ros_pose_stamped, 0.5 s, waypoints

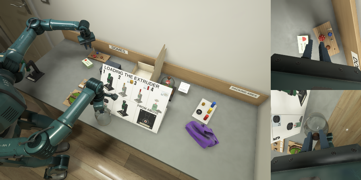R 543 -42 156, -2 1 -100, 0 -100 -1, 20. L 451 528 135, -10 24 -97, 93 36 -1, 20. Base. Camera 658 -515 939, 9 59 -80, 99 -14 0
right_pose: {position: {x: 0.5430, y: -0.0415, z: 0.1564}, orientation: {x: -1.000, y: 0.000, z: 0.009, w: 0.006}}
right_gripper: {position: 0.0200}
left_pose: {position: {x: 0.4512, y: 0.5283, z: 0.1350}, orientation: {x: -0.559, y: -0.819, z: -0.069, w: 0.109}}
left_gripper: {position: 0.0200}
base: {forward: 0.0000, left: 0.0000, turn_left: 0.000}

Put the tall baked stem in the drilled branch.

right_pose: {position: {x: 0.5429, y: -0.0415, z: 0.1569}, orientation: {x: -1.000, y: 0.000, z: 0.009, w: 0.006}}
right_gripper: {position: 0.0000}
left_pose: {position: {x: 0.4761, y: 0.6012, z: 0.1065}, orientation: {x: -0.599, y: -0.789, z: -0.085, w: 0.107}}
base: {forward: -0.0001, left: 0.0002, turn_left: 0.000}
